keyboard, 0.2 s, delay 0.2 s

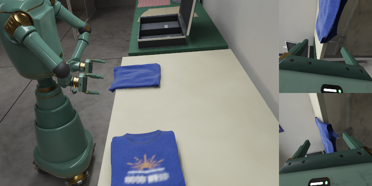R -340 841 1582, 97 23 -1, -23 97 0, 110. L -335 839 1793, 97 24 -2, -24 97 0, 110. Base. Camera 864, -5 50 86, 100 9 0

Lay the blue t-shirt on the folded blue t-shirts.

R> f7 l3 L> d1 f8 w1 l3
